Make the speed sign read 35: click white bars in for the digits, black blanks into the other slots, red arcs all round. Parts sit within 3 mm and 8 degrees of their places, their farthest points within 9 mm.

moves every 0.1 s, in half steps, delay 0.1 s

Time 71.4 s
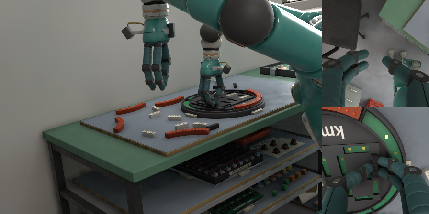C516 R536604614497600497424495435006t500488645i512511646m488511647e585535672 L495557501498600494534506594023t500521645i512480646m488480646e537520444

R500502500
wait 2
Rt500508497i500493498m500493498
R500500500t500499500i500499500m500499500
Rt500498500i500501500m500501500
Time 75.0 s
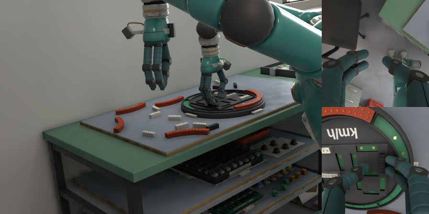C516 R538599612506600506426508433032t500481646i512530651m488530651e578532666 L495558501498600494534506594023t500521645i512480646m488480646e537520444

R465492419494476505500i500488496m500489496e450494453
R465498417494476505500m500489496
R463500418492478507500i500494498
R463508418490478507500
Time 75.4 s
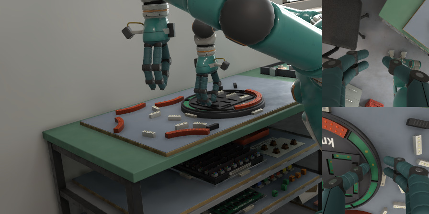C516 R530598595501600502438502421022t500481646i512520647m488520647e567532655 L495557501498600494534506594023t500521645i512480646m488480646e537520444

R467512426491478506500
R473514438494482505500
R482516457495488504500
R489516477496492502500
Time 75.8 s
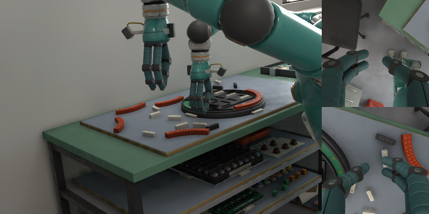C516 R524600580498600497450496413021t500481646i512519647m488519647e560536647 L495558501498600494534506594023t500521645i512480646m488480646e537520444

R494512491
R498506496499498502500
hold
hold
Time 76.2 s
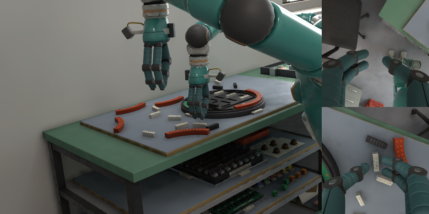C516 R523602578497600495453494412021t500481646i512519647m488519647e559537646 L495557501498600494534506594023t500521645i512480646m488480646e537520444

hold
R496508502e498500499
R493516502e497502498
R494522501500498500500
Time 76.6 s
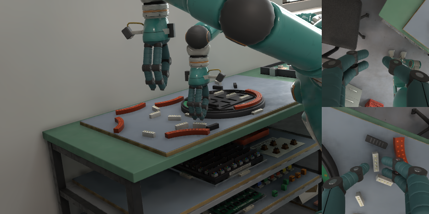C516 R522604578497600495453494412021t500481646i512519647m488519647e559537646 L495558501498600494534506594023t500521645i512480646m488480646e537520444

R496524499
R497524500
R500520500
hold
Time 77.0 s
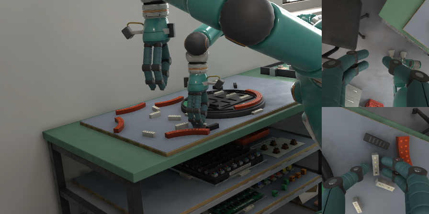C516 R522609578497600495454494412021t500481646i512519647m488519647e559540645 L495557501498600495534506594023t500521645i512480646m488480646e537520444

R500504500
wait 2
Rt500505500i500495500m500496500
Ri500494500m500495500
Rt500505500i500494500m500495500
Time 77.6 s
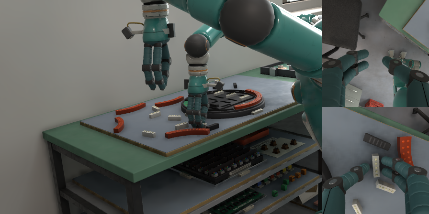C516 R522609578497600495454494411017t500483646i512517647m488517647e559540645 L495558501498600494534506594023t500521645i512480646m488480646e537520444

Rt500505500i500494500m500495500
Rt500505500i500494500m500495500
Rt500501500i500499500m500498500
Rt500506497i500495497m500496498
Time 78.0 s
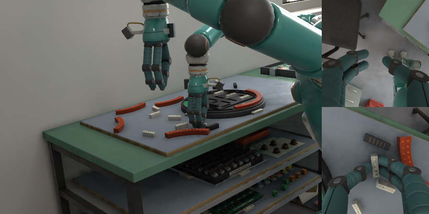C516 R522609578497600495454494411009t500486646i512512648m488513647e559540645 L495558501498600494534506594023t500521645i512480646m488480646e537520444

Rt500512494i500490495m500491496
R500498500t500517492i500487494m500488495
R502490501
R502482504
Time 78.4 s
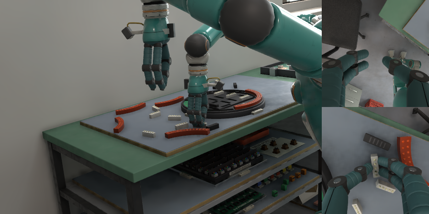C516 R522608578497600495454494412007t500488645i512511646m488512646e559540646 L495558501498600494534506594023t500521645i512480646m488480646e537520444

R508470513500502500500i500487495m500488495
R517460527500506500500
R530458550500512500500e538470546
R541464570500516500500e552470558
